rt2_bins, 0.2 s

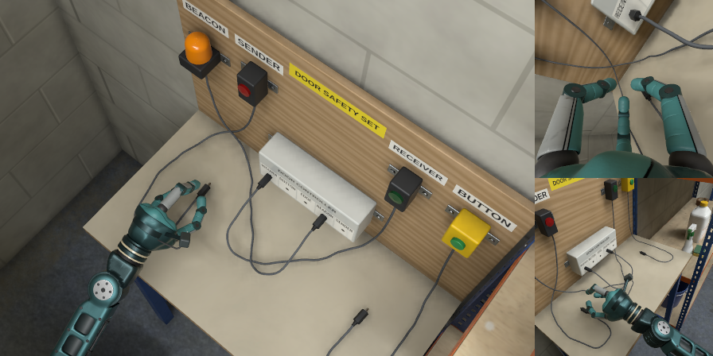R 570 128 99, 93 20 -31, -30 -7 -95, 26, tips 0 -22 152, 18 11 152, -19 11 153. Camera 343 -395 1363, 26 32 -91, 76 -65 -1

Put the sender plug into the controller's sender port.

0 127 134 113 127 143 128 209 128 128 128 128 128 128 128 128 128
